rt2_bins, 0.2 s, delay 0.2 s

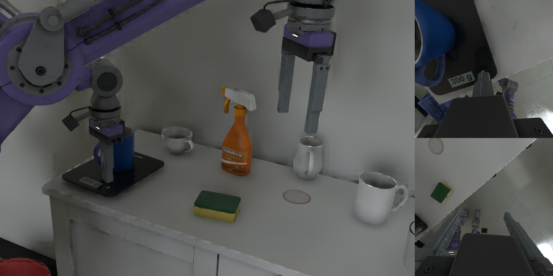R 559 -151 318, 0 0 -100, 0 -100 0, 80. L 299 204 52, 0 0 -100, 42 -91 0, 0. Camera 185 -756 577, 32 86 -40, 94 -33 5

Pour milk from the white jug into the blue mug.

0 128 128 128 128 128 128 0 128 128 129 128 128 128 255
